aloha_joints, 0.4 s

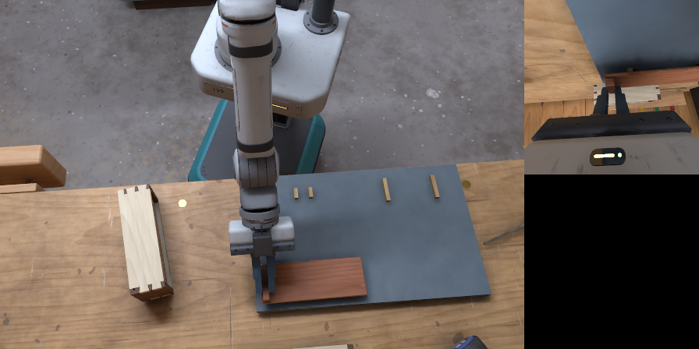R joints -21 25 126 -3 -21 2, 607 215 53, 71 29 -64, -38 92 0, 12. Torso joints 465. Camera 745 256 869, -39 -13 -91, -30 95 0
[-0.368, 0.437, 2.197, -0.052, -0.366, 0.034, 0.11, 0.465]

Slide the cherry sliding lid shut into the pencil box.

[-0.336, 0.319, 2.182, -0.083, -0.150, 0.137, 0.00, 0.465]
